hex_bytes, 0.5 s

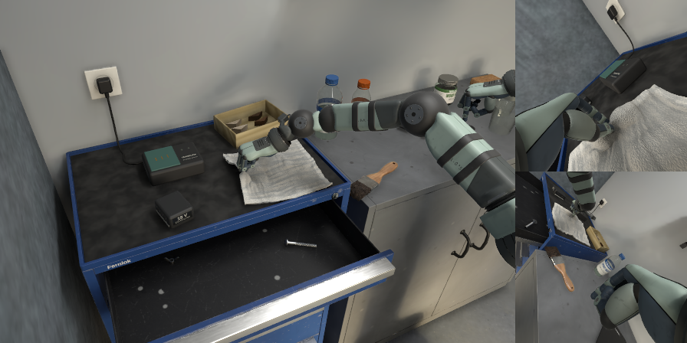R 536 525 907, -16 98 8, -86 -18 47, 0, tips 18 37 68, 15 40 105, 5 36 62, -8 34 56. L -39 647 853, -33 94 10, 90 28 32, 0, tips 14 -33 105, 14 -45 106, 5 -36 55, -8 -34 49. Camera 806, 0 61 79, 100 0 0

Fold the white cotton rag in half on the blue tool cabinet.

801800800800800800FFF800800800800800800800800800800800800831937733B2A7FD896FFF8008008008008008008007F97F38007ED7EC
